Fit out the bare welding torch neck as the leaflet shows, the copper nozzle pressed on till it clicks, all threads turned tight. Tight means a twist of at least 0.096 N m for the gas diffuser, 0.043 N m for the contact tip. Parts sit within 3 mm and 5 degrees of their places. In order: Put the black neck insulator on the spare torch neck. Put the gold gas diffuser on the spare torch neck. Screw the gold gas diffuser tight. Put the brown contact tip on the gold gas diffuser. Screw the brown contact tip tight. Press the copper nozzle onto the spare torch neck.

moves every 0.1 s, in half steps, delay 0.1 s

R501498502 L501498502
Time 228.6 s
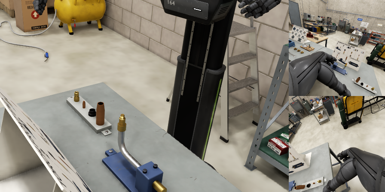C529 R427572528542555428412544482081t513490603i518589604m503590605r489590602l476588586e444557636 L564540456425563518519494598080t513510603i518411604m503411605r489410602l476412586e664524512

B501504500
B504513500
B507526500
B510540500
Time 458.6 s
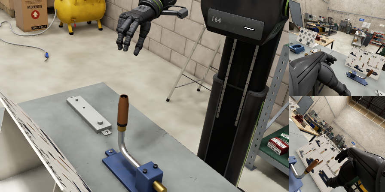C529 R497571437476589461454454424055t513505605i520573605m505573605r491534555l482533549e473532533 L599540410425563518519494598080t513510603i518411604m503411605r489410602l476412586e700525466

hold
hold
R501498504
R500498506
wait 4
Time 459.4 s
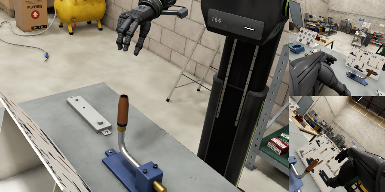C529 R497571438476589461453454424055t513505605i520573605m505573605r491534555l482533550e473532533 L599540410425563518519494598080t513510603i518411604m503411605r489410602l476412586e700525466

hold
hold
hold
hold
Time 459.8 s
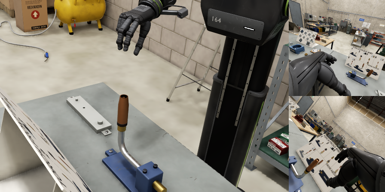C529 R497571438476589461454454424055t513505605i520573605m505573605r491534555l482533550e473532533 L599540410425563518519494598080t513510603i518411604m503411605r489410602l476412586e700525466

hold
hold
hold
hold
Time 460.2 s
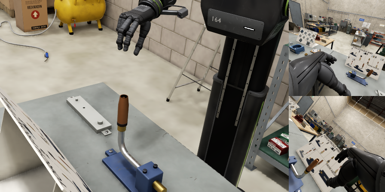C529 R497571438476589461454454424055t513505605i520573605m505573605r491534555l482533550e473532533 L599540410425563518519494598080t513510603i518411604m503411605r489410602l476412586e700525466

done
